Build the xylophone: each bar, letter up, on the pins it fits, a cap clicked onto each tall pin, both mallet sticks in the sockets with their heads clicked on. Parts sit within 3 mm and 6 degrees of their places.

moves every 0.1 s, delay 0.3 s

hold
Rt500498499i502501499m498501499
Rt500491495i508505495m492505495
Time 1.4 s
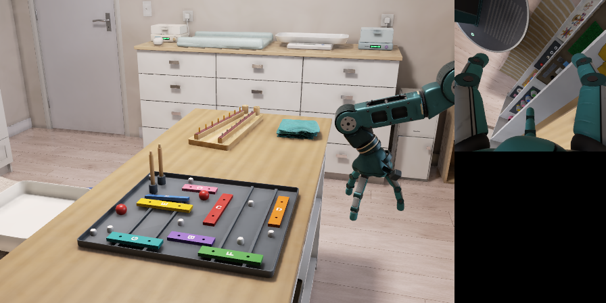C520 R593639528500600500401500517148t500416653i573542653m427542653e634554516

Rt500483489i515509490m485509490
Rt500480486i519511487m481511487
Rt500484487i515509488m485509488
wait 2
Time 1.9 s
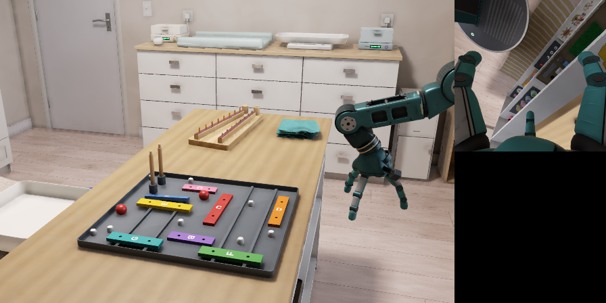C520 R593639528500600500401500517148t500404645i582548647m418548647e634554516

Ri502501499m498501499
Rt500502502i499500501m501500501
R495498501500498500500t500508507i494496504m506496504
R487495503501494500500t500512510i489494507m511494507
R476491506502488500500t500511509i490494507m510494507
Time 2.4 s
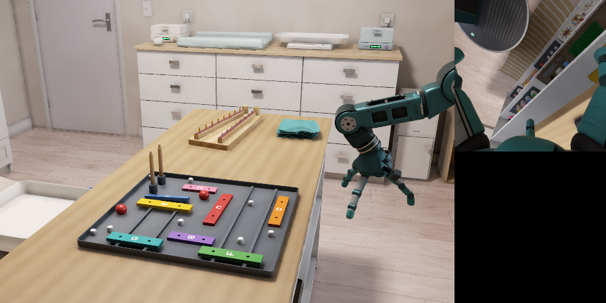C520 R593639528500600500401500517148t500392635i593554638m407554638e634554516

R465486508502482499500t500511508i491495507m509495507
R457483510503475499500t500510506i490494508m510494508
R452481511504469500500t500510506i490494507m510494507
R451480512504466501500t500508504i489493505m511493505
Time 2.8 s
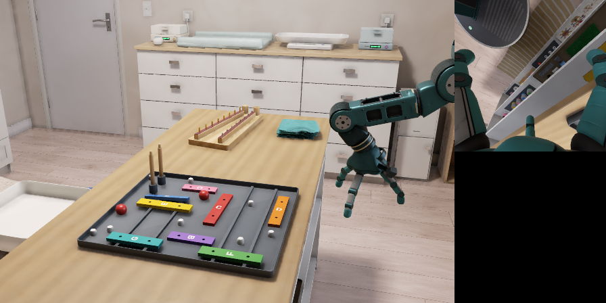C520 R588637529500600501400500507148t500402644i585549644m415549644e629553517

R451480512504465501500t500507502i488493502m512493502
R453481511504465501500t500507501i491495501m509495501
R455482510504466502500t500506500
R455482511503465503500t500505500
